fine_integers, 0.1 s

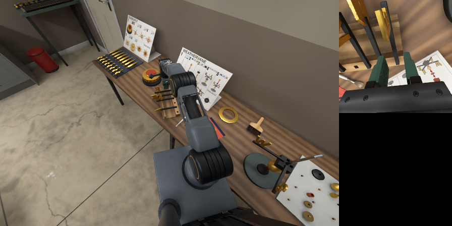R 681 30 98, 0 0 -100, 100 -1 0, 32. Base. Camera 8 151 786, 52 -12 -84, -22 -98 0
68069,2976,9784,22290,22130,25,3185,0,0,0

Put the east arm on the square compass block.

67974,3003,8175,22293,22131,28,3185,31,-3,-3
